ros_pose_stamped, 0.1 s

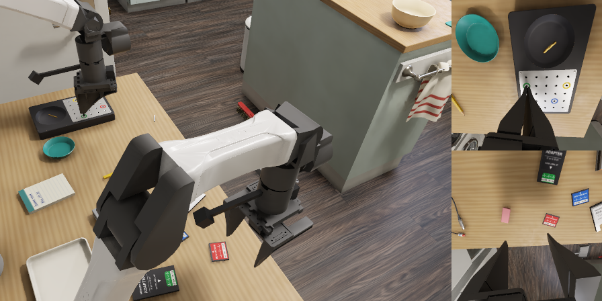R 398 -293 118, -6 -3 -100, 0 100 -3, 75. L 345 296 46, -1 -6 -100, 37 93 -6, 3. Camera 85 -563 736, 48 54 -69, 79 -60 9
right_pose: {position: {x: 0.3980, y: -0.2926, z: 0.1178}, orientation: {x: 0.001, y: -0.999, z: 0.014, w: 0.029}}
right_gripper: {position: 0.0750}
left_pose: {position: {x: 0.3445, y: 0.2957, z: 0.0462}, orientation: {x: 0.188, y: 0.982, z: -0.031, w: 0.002}}
left_gripper: {position: 0.0025}

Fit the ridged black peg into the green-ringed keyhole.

right_pose: {position: {x: 0.3980, y: -0.2925, z: 0.1177}, orientation: {x: 0.001, y: -0.999, z: 0.014, w: 0.029}}
left_pose: {position: {x: 0.3442, y: 0.2957, z: 0.0445}, orientation: {x: 0.188, y: 0.982, z: -0.031, w: -0.001}}
left_gripper: {position: 0.0014}
